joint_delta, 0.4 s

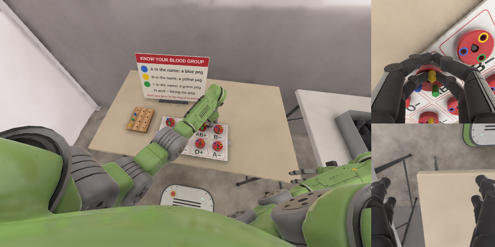R joints 60 -26 78 57 126 140 -24, 270 -527 109, 0 0 -100, 1 100 0, 126, tips 18 -74 147, 18 74 147, -18 74 147, -18 -74 147. L joints -29 16 46 32 141 116 -142, 534 -56 49, 0 0 -100, -67 -74 0, 0, tips 18 5 146, 18 -8 146, -18 -14 147, -18 12 147. Torso joints 735. Base. Camera 97 10 766, 49 8 -87, 16 -99 0

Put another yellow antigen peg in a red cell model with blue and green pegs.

L500500500500500500500525t500516501i500488501m500494500r500509500 B500500500
